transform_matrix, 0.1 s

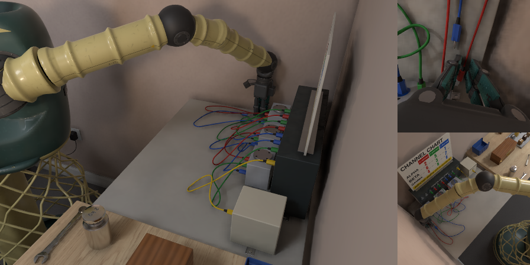R 975 -16 23, 2 3 -100, 70 71 4, 20. Base. Camera 401 -1113 709, 21 81 -55, 97 -26 0
matrix: -0.709 0.705 0.023 0.975 0.705 0.708 0.029 -0.016 0.005 0.037 -0.999 0.023; gripper: 0.020
base: 0.000 0.000 0.000

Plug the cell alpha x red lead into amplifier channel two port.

matrix: -0.709 0.705 0.024 0.975 0.705 0.708 0.030 -0.017 0.004 0.039 -0.999 0.020
